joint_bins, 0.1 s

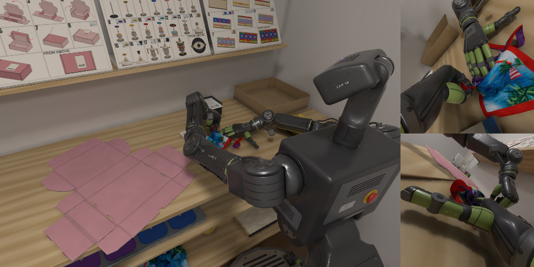R joints 57 29 -66 71 118 -46 -69, 549 -14 714, 9 45 -89, 16 87 46, 96, tips 122 2 32, 24 130 111, 5 140 113, -15 130 111, -33 116 94. L joints 69 10 -45 46 74 -77 -62, 636 55 766, 12 1 -99, -13 99 -1, 0, tips 21 -43 123, 22 -57 126, 6 -38 67, -10 -38 58, -21 -38 55. Torso joints 263. Base. Camera -291 546 1466, 75 -34 -57, -40 -91 2

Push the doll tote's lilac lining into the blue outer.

128 128 128 128 128 128 128 255 128 128 128 128 128 128 128 128 128 128 128 128 128 128 128 128 128 129 128 128 129 129 0 128 128 128 128 132 127 128 128 128 128 128 128 128 128 128 128 128 128 128
